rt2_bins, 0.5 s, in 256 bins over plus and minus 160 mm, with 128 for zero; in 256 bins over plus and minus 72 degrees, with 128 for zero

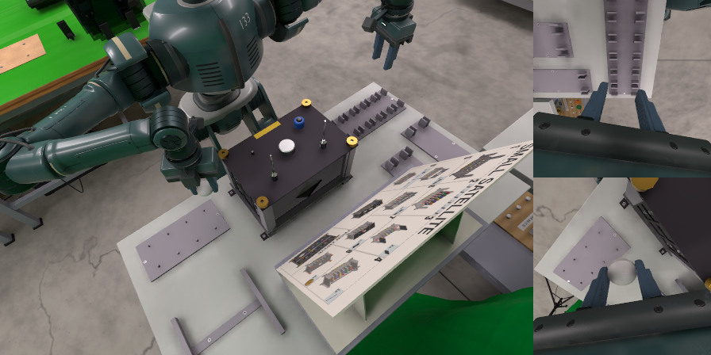R 332 -231 192, 0 0 -100, 51 86 0, 38. L 320 351 237, 0 0 -100, -97 23 0, 42. Base. Camera 731 -255 763, -49 23 -84, 57 81 -11

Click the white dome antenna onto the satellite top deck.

0 117 221 162 129 128 127 255 128 128 128 128 128 128 158 128 128 128
